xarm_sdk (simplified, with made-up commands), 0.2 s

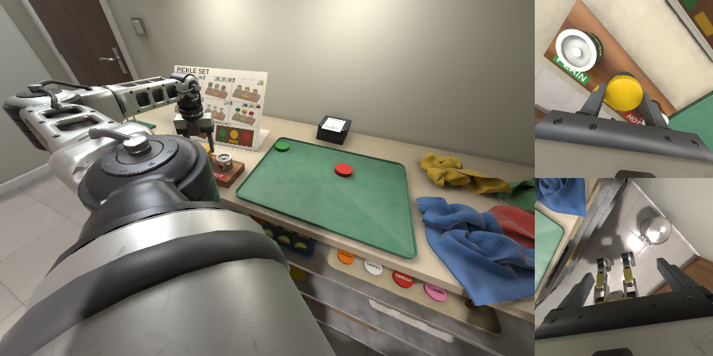R 372 -156 315, 0 0 -100, 0 -100 0, 110. L 132 672 77, 0 0 -100, 95 -32 0, 58. Base. Head 63 42. Camera 79 74 438, 34 66 -66, 89 -46 0
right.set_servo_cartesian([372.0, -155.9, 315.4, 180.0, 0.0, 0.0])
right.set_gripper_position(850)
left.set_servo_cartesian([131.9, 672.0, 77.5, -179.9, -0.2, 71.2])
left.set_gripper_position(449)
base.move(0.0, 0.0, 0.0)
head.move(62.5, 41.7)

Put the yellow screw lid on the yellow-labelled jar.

right.set_servo_cartesian([372.1, -155.8, 315.5, 180.0, 0.0, 0.0])
left.set_servo_cartesian([131.8, 672.0, 71.0, -179.9, -0.2, 45.9])
left.set_gripper_position(360)
base.move(-0.2, 0.0, 0.0)
head.move(62.4, 41.7)
